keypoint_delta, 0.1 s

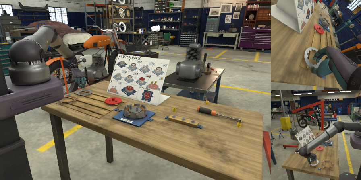R -397 442 1298, -3 100 -3, 70 0 -72, 25, tips 15 27 124, 24 67 125, 6 67 125, -10 41 66, -21 39 60. Base. Camera 489, 0 34 94, 100 0 0

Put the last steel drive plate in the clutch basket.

R499519499497499504503499497t500500500i500500500m500500500r499500500l500500500 B500500500
